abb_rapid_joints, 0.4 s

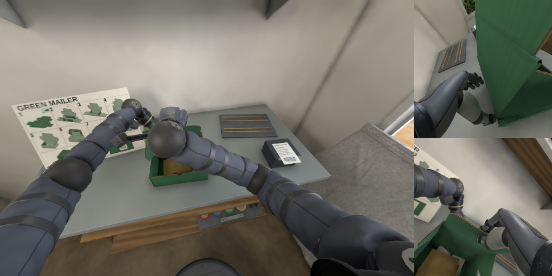R joints 52 0 -55 115 -10 -109 52, 525 45 1088, 44 -1 -90, 90 0 44, 0, tips 15 38 125, 21 53 126, 4 53 126, -13 54 122, -28 52 110. L joints 68 15 -56 42 -87 86 117, 620 91 908, -21 -1 -98, -6 100 1, 80, tips 15 0 124, 21 -94 125, 4 -95 125, -12 -95 121, -28 -96 107. Torso joints 712. Base. Camera 131 -13 1426, 70 -11 -71, -16 -99 0
T_ROB_R: MoveAbsJ [51.8,-0.5,-55.5,115.3,-10.3,-109.4,51.5], vmax, fine, tool0;
T_ROB_R: g_MoveTo 0.0;
T_ROB_R: Set_thumb [15.2,38.0,125.2];
T_ROB_R: Set_index [21.1,52.5,126.2];
T_ROB_R: Set_middle [3.9,52.9,126.2];
T_ROB_R: Set_ring [-12.8,53.6,121.9];
T_ROB_R: Set_little [-28.0,52.3,109.6];
T_ROB_L: MoveAbsJ [67.6,14.5,-55.8,42.4,-87.1,86.0,117.3], vmax, fine, tool0;
T_ROB_L: g_MoveTo 79.8;
T_ROB_L: Set_thumb [15.1,0.3,123.9];
T_ROB_L: Set_index [21.2,-94.3,124.9];
T_ROB_L: Set_middle [3.8,-94.5,124.9];
T_ROB_L: Set_ring [-12.0,-94.7,121.3];
T_ROB_L: Set_little [-27.7,-96.1,106.5];
Set_torso [712.2];
Set_base [0.0,0.0,0.0];

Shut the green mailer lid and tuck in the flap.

T_ROB_R: MoveAbsJ [48.3,5.5,-67.9,120.0,-28.5,-100.8,59.3], vmax, fine, tool0;
T_ROB_R: g_MoveTo 0.3;
T_ROB_R: Set_thumb [19.3,71.2,107.5];
T_ROB_R: Set_index [19.1,33.7,116.5];
T_ROB_R: Set_middle [4.8,43.3,120.3];
T_ROB_R: Set_ring [-11.7,48.5,119.6];
T_ROB_R: Set_little [-27.8,49.2,109.5];
T_ROB_L: MoveAbsJ [67.7,14.5,-55.8,42.3,-87.1,86.0,117.2], vmax, fine, tool0;
T_ROB_L: g_MoveTo 80.1;
T_ROB_L: Set_thumb [15.1,0.5,123.9];
T_ROB_L: Set_index [21.2,-94.7,125.1];
T_ROB_L: Set_middle [3.7,-94.6,124.9];
T_ROB_L: Set_ring [-12.0,-94.9,121.3];
T_ROB_L: Set_little [-27.5,-97.0,106.3];
